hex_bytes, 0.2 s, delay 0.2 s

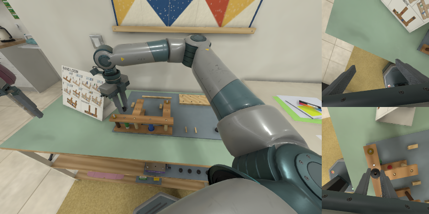R -197 395 405, 1 100 -1, 43 0 90, 29. L -568 331 271, 0 100 0, 88 0 47, 128. Base. Head -28 43. Camera 582, 0 69 73, 100 0 0

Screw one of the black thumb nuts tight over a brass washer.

85F7E48908007FF7DDFFF8017FA802800800800000800800800800800
